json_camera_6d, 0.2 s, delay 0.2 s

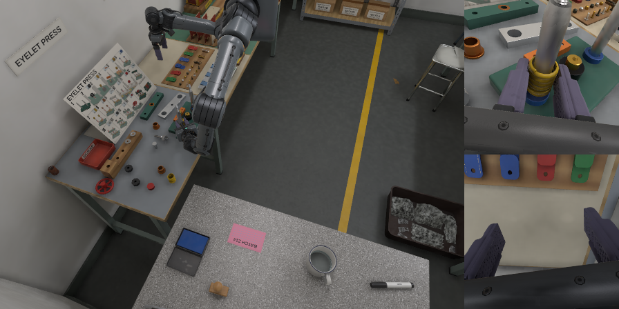R -389 -572 1595, 3 56 83, -12 82 -55, 94. L -247 -154 1387, -38 -53 75, 91 -36 21, 32. Base. Camera 1919, -4 -56 -83
{"right": {"position": [-0.389, -0.572, 1.595], "rotation": [0.993, 0.077, -0.094, -0.116, 0.824, -0.554], "gripper": 0.094}, "left": {"position": [-0.247, -0.154, 1.387], "rotation": [-0.162, -0.764, -0.624, 0.909, -0.361, 0.206], "gripper": 0.032}, "base": [0.000, 0.000, 0.000]}

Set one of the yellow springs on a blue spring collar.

{"right": {"position": [-0.388, -0.571, 1.594], "rotation": [0.993, 0.077, -0.094, -0.117, 0.824, -0.555], "gripper": 0.094}, "left": {"position": [-0.246, -0.149, 1.392], "rotation": [-0.164, -0.766, -0.622, 0.909, -0.363, 0.207], "gripper": 0.047}, "base": [0.000, 0.000, 0.000]}
